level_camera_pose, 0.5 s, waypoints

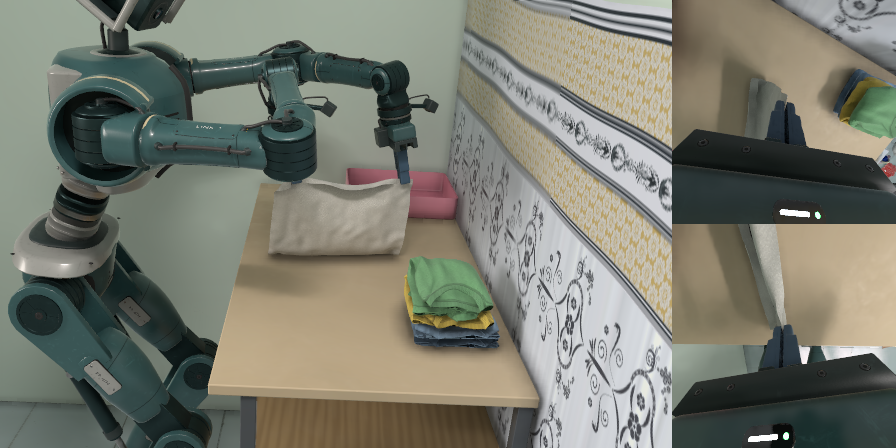R -55 446 1382, 17 98 7, 22 3 -98, 2. L 168 448 1425, 22 97 0, 21 -4 -98, 2. Base. Camera 646, 2 37 93, 100 -6 0
R486611595517598507522503402002 L542612606522597500521496402002 B500500500

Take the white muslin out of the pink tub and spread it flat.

R488586591519597513573495431000 L529587628519598502571487431005
